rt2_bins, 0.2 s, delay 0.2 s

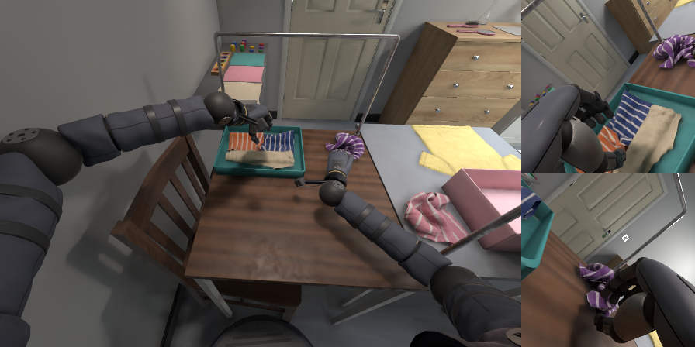R 632 -318 812, 52 -42 -74, 75 -20 63, 22, tips 15 28 124, 21 66 125, 4 65 125, -12 66 122, -27 67 110. L 661 -48 947, 22 -17 -96, -75 60 -27, 45, tips 15 -17 124, 22 -76 125, 4 -77 125, -13 -77 122, -28 -80 109. Base. Head -4 48. Camera 128 -6 1348, 67 -5 -74, -7 -100 0

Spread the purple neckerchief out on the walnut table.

0 134 125 127 128 130 124 196 128 128 128 128 128 128 128 128 128 128 128 128 128 128 128 128 128 128 128 128 128 135 128 128 128 128 128 128 128 128 128 128 128 128 128 128 128 128 128 128 128 128
